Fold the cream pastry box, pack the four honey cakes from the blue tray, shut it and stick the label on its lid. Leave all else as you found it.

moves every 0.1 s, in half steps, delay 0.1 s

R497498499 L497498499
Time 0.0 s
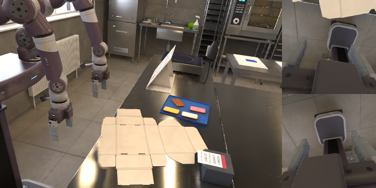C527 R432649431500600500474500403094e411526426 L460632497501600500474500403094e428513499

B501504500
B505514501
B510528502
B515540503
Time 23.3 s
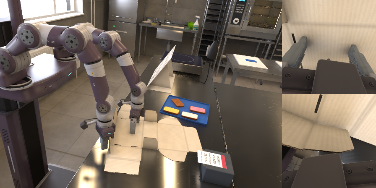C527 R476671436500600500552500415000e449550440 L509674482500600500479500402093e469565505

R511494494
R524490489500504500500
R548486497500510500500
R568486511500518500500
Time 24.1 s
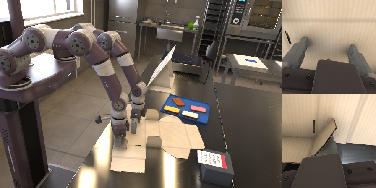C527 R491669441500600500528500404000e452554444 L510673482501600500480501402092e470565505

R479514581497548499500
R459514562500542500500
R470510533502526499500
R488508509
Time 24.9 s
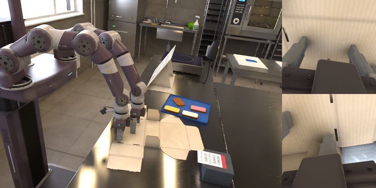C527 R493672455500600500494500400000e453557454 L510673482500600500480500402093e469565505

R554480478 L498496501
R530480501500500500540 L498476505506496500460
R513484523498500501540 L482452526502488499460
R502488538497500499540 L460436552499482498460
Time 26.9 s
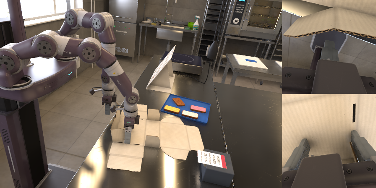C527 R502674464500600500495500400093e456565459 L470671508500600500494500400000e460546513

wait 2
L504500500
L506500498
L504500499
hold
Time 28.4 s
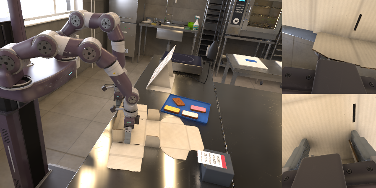C527 R502674464500600500495500400093e456565459 L486670520500600500492500400000e467546525

L568492459
L551500438
L525508424
L500512421
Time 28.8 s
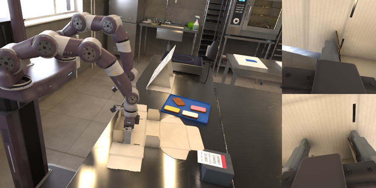C527 R502674464500600500495500400093e456565459 L499669512500600500492500400000e470550522

L471514430
L456516446
L470512471
L498506494
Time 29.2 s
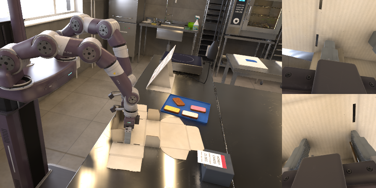C527 R502674464500600500495500400093e456565459 L495671498500600500493500400000e467553512

L545500517
L581494533500500500540
L594474539500500500540
L593458537499500496535
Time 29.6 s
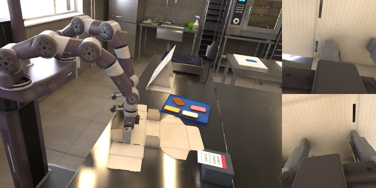C527 R502674464500600500495500400093e456565459 L502672500500600500492500400009e469555514

L593460527499500492500
L594472516499500487500
L593486503500500489500
L595494496501500491500
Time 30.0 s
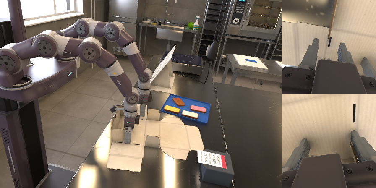C527 R502674464500600500495500400093e456565459 L522664505505600499492499400044e474557521

L590500494502500493500
L576500493502500493500
L545500496
hold
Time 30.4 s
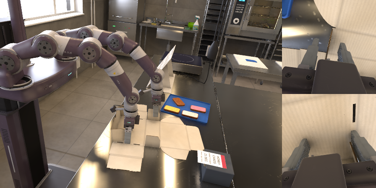C527 R502674464500600500495500400093e456565459 L540663504509600500492500400044e478570521

hold
hold
hold
hold
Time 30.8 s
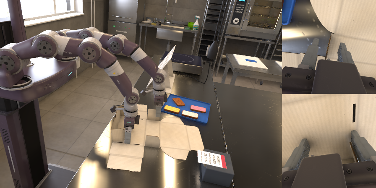C527 R502674464500600500495500400093e456565459 L542663504510599500492500400044e479572521

L500502500
hold
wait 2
L500500500500500500460
L500500500500500500460
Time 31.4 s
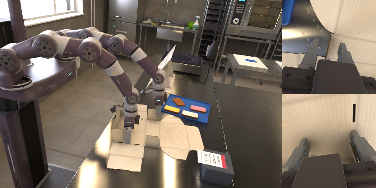C527 R502674464500600500495500400093e456565459 L542663504510599500492500400044e479572521

L500500500500500500467
hold
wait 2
L496494500
L487486499
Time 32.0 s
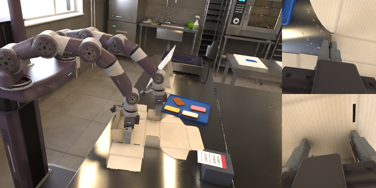C527 R502674464500600500495500400093e456565459 L542663504510599499492500400006e479572521

L476478498
L463472499
R497518499 L453472501
L443474502
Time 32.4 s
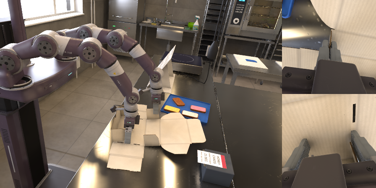C527 R502674464500600500495500400094e456565459 L537660504511599499492500400006e477564521

L438474504
L436482505500500504500
L435496503
L435510503
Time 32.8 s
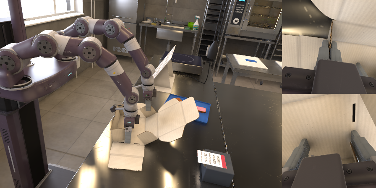C527 R502673465500600502496502400094e456564459 L526657505512599499493500400007e472552521

L445516502
L449524500
L457526499
L471522498
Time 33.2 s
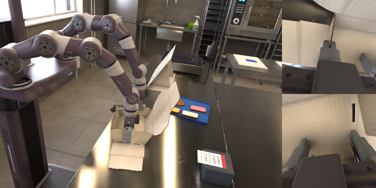C527 R502674465500600500496500400094e456565459 L516659506513599499494499400003e469547521

hold
hold
hold
R499502496 L491514499502504499500
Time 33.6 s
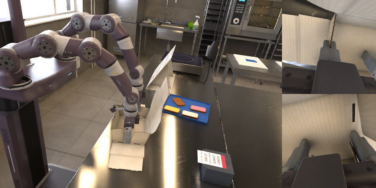C527 R502674465500600500496500400094e456565459 L513661506513599499494500400003e468547520

R497486493496504500467 L489516500501504491500
R494476472497502499500 L487514501502504489500
R489470453501500497500 L487512501501502491500
R487478443500500494500 L485510499502502489500
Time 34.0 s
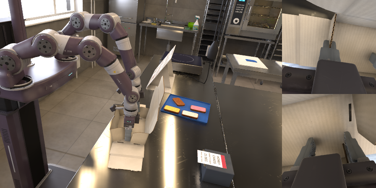C527 R502672462500600499495499400061e456562458 L512662506520598498493500400002e466546520

R491488448499500492500 L485508499500502489500
R494496468500500494500 L489506500502500493500
R498498488 L496504500501500497500
hold
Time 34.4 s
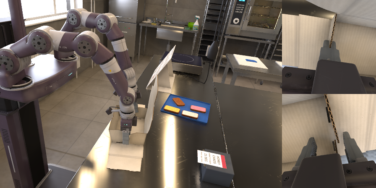C527 R500669452505600500495500400061e454557452 L510663506528596498492500400002e462547520

hold
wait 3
R497498499
hold
hold
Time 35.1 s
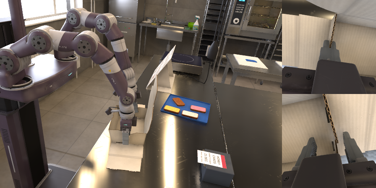C527 R500669452505600500495500400061e454557452 L510663506528596498492500400002e462547520

hold
R503500490500502500474
R506500481500502500460
R504500483500502500460
R500500494500500500478
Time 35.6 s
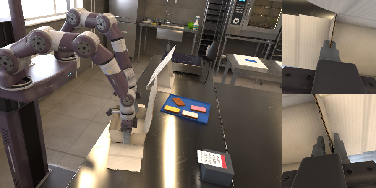C527 R501669449505600500494500400013e454557450 L510663506528596498492500400002e462547520

hold
hold
hold
L499508503502500499524
L499504503
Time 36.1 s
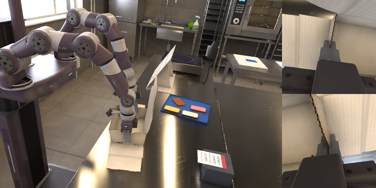C527 R501669449505600500494500400006e454557450 L510663506528596498492500400002e462547520

R500502500 L498494501
R503516501 L499474498501500502500
R503532503 L498460501500498504500
R499536503 L496444501500498506500
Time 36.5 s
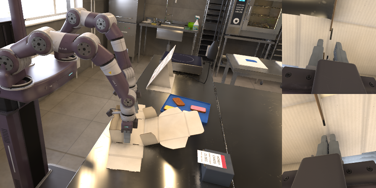C527 R502670449504600500494500400007e455559450 L510661506528596498492501400026e462546520

R496532501 L497436503500500506500
R496522500 L497442520496508506500
R494516500 L500460540494518507486
R494510500 L505480558491524505500
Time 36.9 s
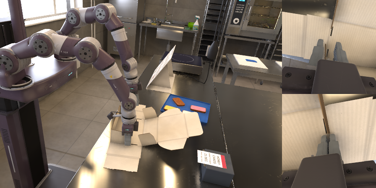C527 R502674450504600500494500400006e456563450 L510649508524597497491499400026e461535522

R494502500 L508496567491526504500
R494498500 L510502571489518500500
R491496499499502498500 L510504571490508497500
R481496494499508498500 L510508571492504497500
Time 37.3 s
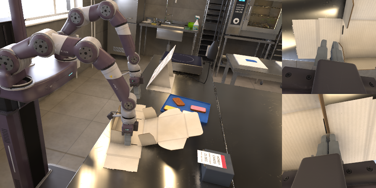C527 R502674450505600500494500400006e455562450 L512647521520597487475492404012e463533535

R469496492500512500500 L511514569494502496500
R462498491498514501500 L511522564497500497503
R462498489498516501500 L511528558498500501500
R462500489501516502500 L509526546498500501497
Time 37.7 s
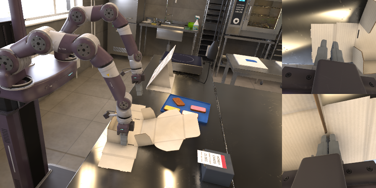C527 R497673449506600499487500401006e454558450 L515650536522596481473487404013e464538546

R466498489501514502500 L506518532
R476498494500510500500 L500508517
hold
hold
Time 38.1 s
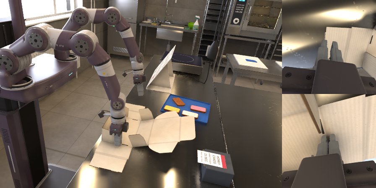C527 R490673447505600499476500403006e452555448 L517655544522596480473486405010e466542551

R497500499
hold
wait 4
L495496498
hold
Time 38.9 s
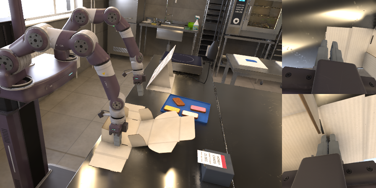C527 R490673447505600499476500403006e452555449 L517655544522596480473487405010e466542551

hold
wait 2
L497496499
Re500504500 Le500502500
Re498504501 Le497504499
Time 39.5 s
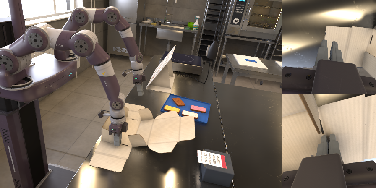C527 R490673447505600499476500403006e452555449 L517654543522596480473487405010e465542551

Re497504499 Le496506500
R499496498e496504500 Le496506500
Re496506500 Le496506500
Re496506500 Le496506500
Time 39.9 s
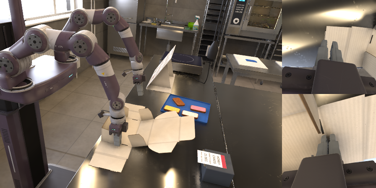C527 R490673447505600499476500403006e451556449 L517654543522596480473487405010e464542550

Re496506501 L500496500e496506500
Re496506501 Le496506500
Re498506501 Le497506499
Re498504501 Le497504499
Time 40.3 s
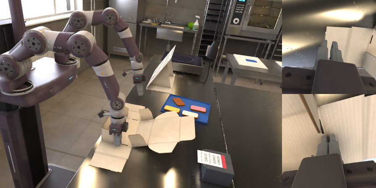C527 R490673447505600499476500403006e450556449 L517654543522596480473487405010e463543550

Re498504501 Le499504498
Re498504501 Le499504498
Re500504500 Le499504498
Re500504500 Le500504500
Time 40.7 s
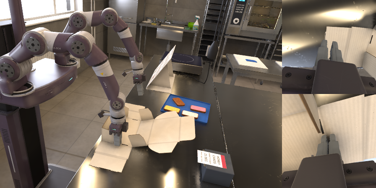C527 R490673447505600499476500403006e449557449 L517654543522596480473487405010e462544550

Re500504500 Le500504500
Re500504500 Le500504500
Re500504500 Le500504500
hold
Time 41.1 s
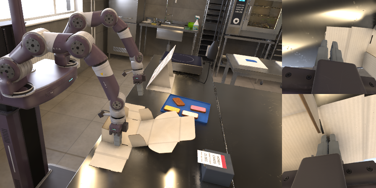C527 R490673447505600499476500403006e449557449 L517654543522596480473487405010e462544550

Re500504500 Le502502499
Re500504500 Le502502499
Re500502500 Le500504500
hold
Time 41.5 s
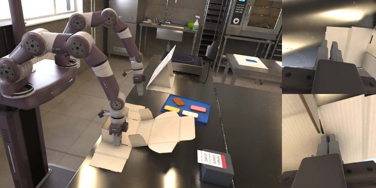C527 R490673447505600499476500403006e449557449 L517654543522596480473487405010e461544550

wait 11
Re500502500 Le502502499
Re500504500 Le502502499
hold
hold
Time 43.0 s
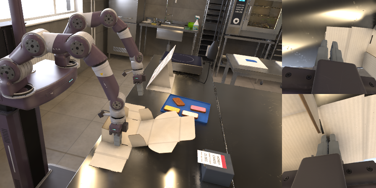C527 R490673447505600499476500403006e449557449 L517654543522596480473487405010e461545550

R497498499500500500534 L506484464503498497530
L512472425506494493500
R497494499500498494500 L519462397507492491500
R498492501498496490500 L521462385507492491500
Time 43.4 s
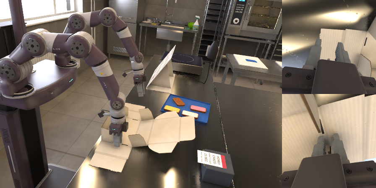C527 R490673447505600499476500403036e449557449 L518651536524596483475489404040e461542545

R499490503498496488500 L522478378507494491500
R500488504498496488500 L525498379507494491500
R500488504498496490500 L524508393508496493500
R499490503499498492500 L517510415506498493500
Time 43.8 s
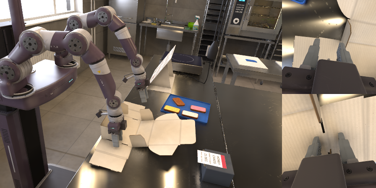C527 R490671447513599498479500402040e446555450 L523647511531595490479496402040e461541528

R499494503498500494500 L508506452502498495500
L501500485
hold
hold
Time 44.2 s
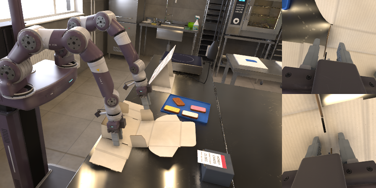C527 R491670448517598496480500402040e445553450 L525649499534594493481500402040e461544520

hold
hold
L499500503
hold
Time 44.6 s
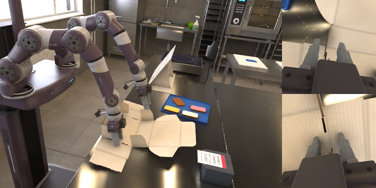C527 R491670448517598496480500402040e445553450 L525649499534594493481500402040e461544521

hold
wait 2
R497498499
Re497502499 L498496501e498504501
Re496504500 Le494508502
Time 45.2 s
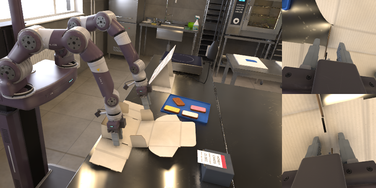C527 R491670448517598496480500402040e445553450 L525649500534594493481500402040e461544521

Re493506498 Le494510502
R498496501e493506498 Le494510502
Re491508499 Le493512503
Re489510500 Le491514504
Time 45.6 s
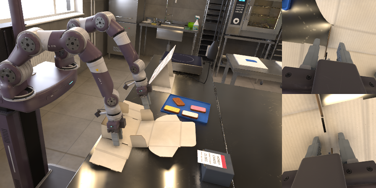C527 R491670448517598496480500402040e444554450 L525649500534594493481500402040e460546521

Re489510500 Le488516502
Re489510500 Le488518502
Re487512499 Le488518502
Re487512499 Le490518502
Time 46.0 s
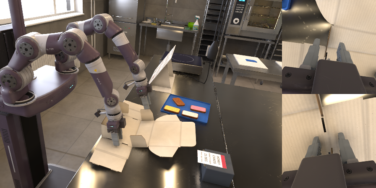C527 R490670448517598496480500402040e441556450 L525649500534594493481500402040e457549522

Re487514499 Le490516502
Re487512499 Le490516502
Re489512500 Le490518502
R500498500e489512498 Le492518501
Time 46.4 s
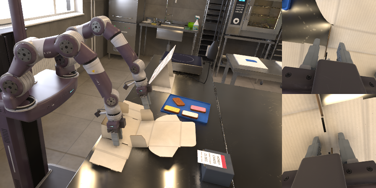C527 R490670448517598496480500402040e438558450 L525649500534594493481500402040e455552523

Re489514498 Le492518501
Re489514498 Le492518501
Re489512500 Le492518501
Re491512499 Le492518501
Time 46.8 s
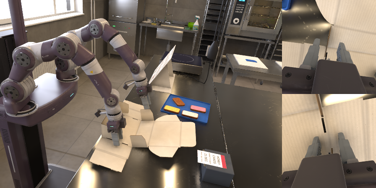C527 R491670448517598497480500402040e435560450 L525649500534594493481500402040e452555524

Re491514499 Le494518500
Re489514500 L500498500e494518500
Re489514500 Le494518500
Re491514499 Le494518500
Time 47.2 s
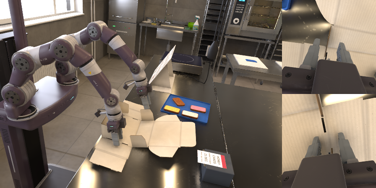C527 R491670448517598497480500402040e432563450 L525649500534594493481500402040e451558525

Re491514499 Le494518500
Re491514499 Le494518500
Re491514499 Le494518500
Re491514499 Le494518500
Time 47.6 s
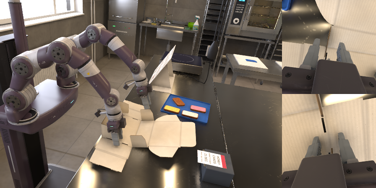C527 R491670448517598497480500402040e430565451 L525649500534594493481500402040e449562526

Re491514499 L498500501e496518500
Re493514498 Le496518500
Re493514498 Le496516500
Re493514498 Le496516500
